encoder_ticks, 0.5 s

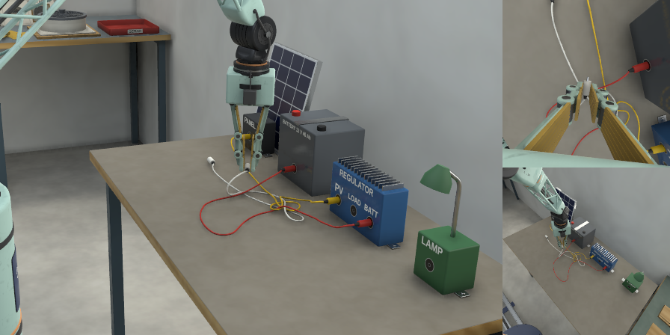R joints -20 46 102 2 32 -44, 768 280 884, 0 2 -100, 89 -45 -1, 14. Torso joints 148. Camera -2 -1384 1552, 40 85 -35, 91 -41 3
1816,2571,3204,2067,2416,1542,14,148

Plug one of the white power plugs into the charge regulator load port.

1895,2562,3220,2048,2408,1720,0,148
